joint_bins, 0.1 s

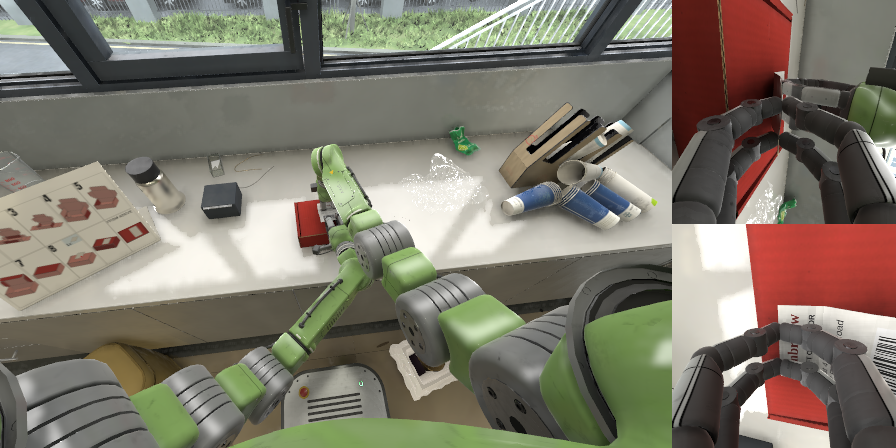R joints -15 37 17 36 149 93 -15, 683 -51 82, 22 1 -97, -97 -4 -22, 0, tips 18 -7 142, 18 2 141, -18 2 140, -18 -7 142. L joints -47 9 2 78 95 68 60, 585 -58 113, 93 14 -34, 34 6 94, 0, tips 19 5 146, 18 -8 146, -18 -12 146, -18 2 145. Torso joints 777. Base. Head -7 56. Camera 102 -9 812, 55 -7 -83, -13 -99 0

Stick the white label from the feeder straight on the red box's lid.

128 128 128 128 128 128 128 0 128 128 128 128 127 127 128 127 128 128 128 128 128 128 128 128 128 128 128 0 128 130 127 128 126 128 128 127 128 128 129 128 128 128 128 128 128 128
